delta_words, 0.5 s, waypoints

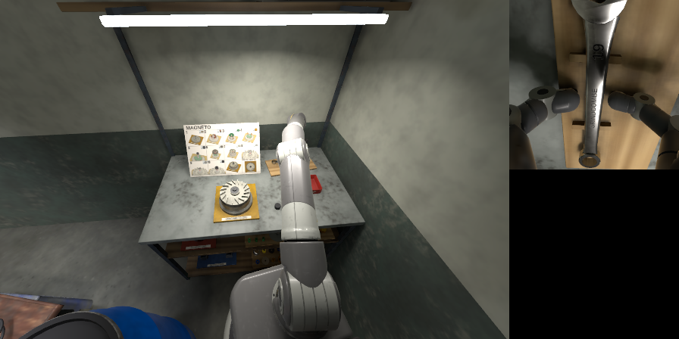R 224 736 822, 0 100 0, 23 0 -97, 30, tips 0 -28 158, 30 124 157, 0 25 160, -30 124 157. Camera 752, 0 70 71, 100 0 0

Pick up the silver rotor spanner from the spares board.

R down 2 tipaway 0 close 11t500506500i500500500m500494499r500500500
